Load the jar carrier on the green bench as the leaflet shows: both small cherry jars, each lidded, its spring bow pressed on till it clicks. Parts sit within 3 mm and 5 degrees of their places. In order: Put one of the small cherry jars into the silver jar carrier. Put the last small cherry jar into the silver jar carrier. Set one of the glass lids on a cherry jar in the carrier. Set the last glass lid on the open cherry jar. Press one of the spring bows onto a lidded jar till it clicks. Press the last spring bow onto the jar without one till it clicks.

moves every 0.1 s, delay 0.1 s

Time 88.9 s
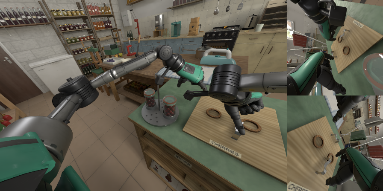C535 R575575307539587468564500577056t515499625i515596626m506544574r490540566l479539560e595511240 L548565350526586543415499553072t515512623i515395624m506457575r490460566l479461560e438539323

Ri500496500
Rt500503500l500500499
Rt500499500i501500500
Rt500503500i500497500
Rt500509501i500491501m500500498r500500498l500500498
Rt500499500i499500500m500500499r500500499l501500500
Rt500497500m500500501r500500501
Rt500495499i500505499
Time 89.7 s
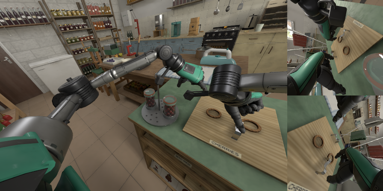C535 R575575307539587468564500577046t515505625i515589626m506544573r490540565l479539558e595511240 L548565350526586543415499553072t515512623i515395624m506457575r490460566l479461560e438539323

R501504500500501500500m500500501l500500501
R501511499500503500500
R501518499500504500500
R501521499
R501520500
